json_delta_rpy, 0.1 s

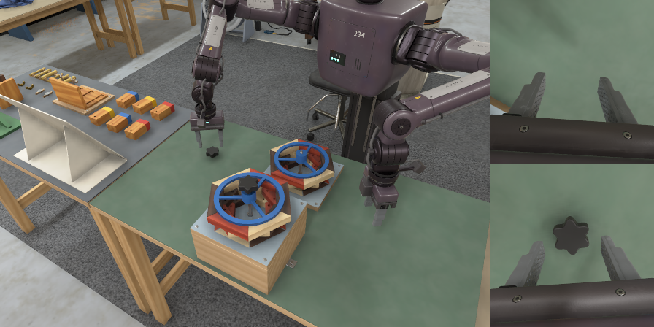R 541 -249 58, 0 0 -100, 75 -66 0, 64. L 457 339 92, 0 1 -100, 64 77 0, 60. Base. Camera 1103 593 822, -49 -58 -65, -73 68 -5

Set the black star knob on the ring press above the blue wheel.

{"right": {"position": {"x": -0.7, "y": -0.8, "z": -10.3}}}
